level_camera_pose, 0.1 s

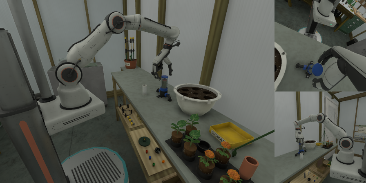R 202 283 931, 32 95 3, -94 33 -8, 70, tips 21 21 177, 33 112 178, 9 113 178, -14 57 94, -30 55 85. Base. Camera 455, -1 41 91, 100 2 0
R551571483532595503406533492070t500500500i500500500m500500500r500500500l500500500 B500500500

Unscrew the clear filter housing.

R551579482533594503406533492071r500500501
